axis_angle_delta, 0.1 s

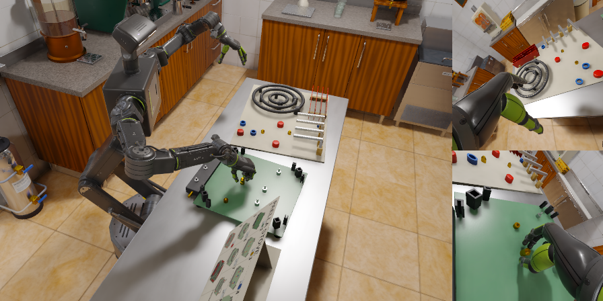R 494 -307 951, -1 0 -100, 92 40 -1, 26, tips 16 26 124, 24 67 125, 6 67 125, -10 40 66, -21 39 60. L 437 275 1168, 0 0 -100, -100 0 0, 96, tips 15 12 123, 21 -106 124, 4 -106 125, -13 -107 122, -28 -104 102. Base. Camera 425 -1293 1948, 0 76 -65, 100 3 3

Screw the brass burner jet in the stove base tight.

right position: 0.1 -0.1 0.0; rotation: 0.02 -0.02 1.00 16.5; gripper: 2.5; thumb: 0.0 0.0 0.0; index: 0.0 0.0 0.0; middle: 0.0 0.1 0.0; ring: 0.0 0.0 -0.1; little: 0.0 0.0 0.0
left position: 0.0 0.0 0.0; rotation: 1.00 0.06 -0.03 0.1
base: 0.0 0.0 0.0
